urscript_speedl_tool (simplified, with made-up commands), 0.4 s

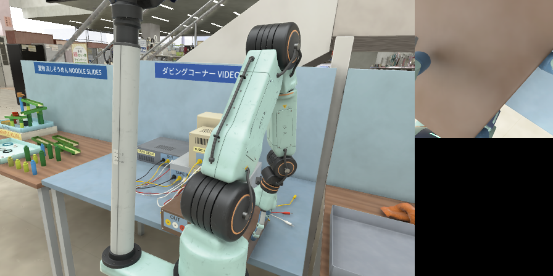R 171 524 737, -26 96 13, 85 30 -44, 118, tips 0 -67 147, 58 33 147, -59 31 147. Base. Camera 622, 1 29 96, 100 -4 0

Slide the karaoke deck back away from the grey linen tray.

speedl(in_tool([0.022, -0.066, 0.022, 0.00, 0.00, 0.00]), a=5)
rq_move(69)
set_thumb([0.000, 0.000, 0.000])
set_index([0.000, 0.000, 0.000])
set_middle([0.001, 0.005, 0.000])
set_base([0.000, 0.000, 0.000])
